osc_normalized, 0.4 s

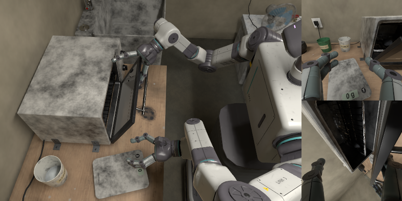R 604 -166 250, 73 48 -48, -62 18 -76, 126, tips 0 -75 145, 12 74 147, -12 75 146. L 551 158 179, 97 0 -26, -2 -100 -8, 65, tips 0 41 145, 12 -41 147, -12 -41 147. Camera 460 489 991, 4 -57 -82, -100 -6 0

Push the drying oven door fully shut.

[0.380, 0.007, 0.112, -0.029, 0.234, -0.014, -1.00, 0.000, 0.000, 0.000, 0.000, 0.000, 0.000, 0.000, -0.007, 0.002, -0.003, 0.002, 0.001, 0.000, 0.000, 0.000, -0.04, 0.000, 0.000, 0.000, 0.000, 0.000, 0.000, 0.000, 0.000, 0.000]
